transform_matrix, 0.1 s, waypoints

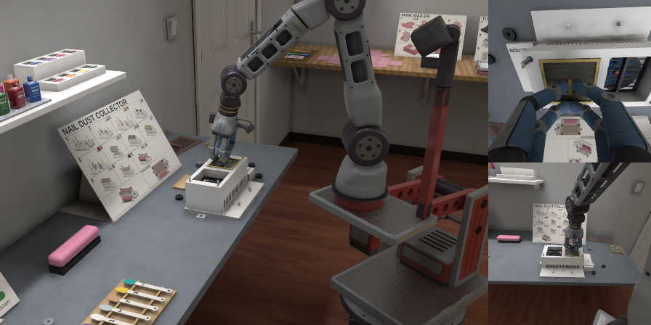R 658 -279 895, 10 -16 -98, 84 55 0, 2, tips 18 -8 147, 18 10 146, -18 6 146, -18 -6 146. Base. Camera 1489 954 1530, -55 -73 -40, -80 60 0
matrix: -0.539 0.836 0.101 0.658 0.821 0.549 -0.158 -0.279 -0.188 -0.003 -0.982 0.895; gripper: 0.002; thumb: 0.018 -0.008 0.147; index: 0.018 0.010 0.146; middle: -0.018 0.006 0.146; ring: -0.018 -0.006 0.146
base: 0.000 0.000 0.000

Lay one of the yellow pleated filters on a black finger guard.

matrix: -0.539 0.836 0.101 0.658 0.821 0.549 -0.156 -0.280 -0.186 -0.001 -0.983 0.889; gripper: 0.000; thumb: 0.018 -0.004 0.145; index: 0.018 0.005 0.144; middle: -0.018 0.001 0.144; ring: -0.018 -0.001 0.144
base: -0.001 0.000 0.000
